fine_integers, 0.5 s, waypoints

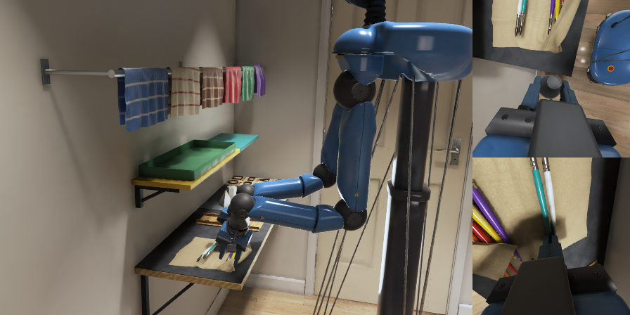R 542 -50 788, 46 -2 -89, 89 -5 46, 4. L 429 226 856, 25 -32 -91, -96 2 -27, 41. Base. Camera 106 1441 1468, 24 -95 -22, -97 -25 2
54227,-5022,78808,20066,18971,4638,442,42927,22648,85585,20794,-22201,6450,4051,0,0,0

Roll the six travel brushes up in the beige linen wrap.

54654,-4992,78159,20020,18811,4770,11,42944,22565,85612,20822,-22253,6410,4051,4,-12,0
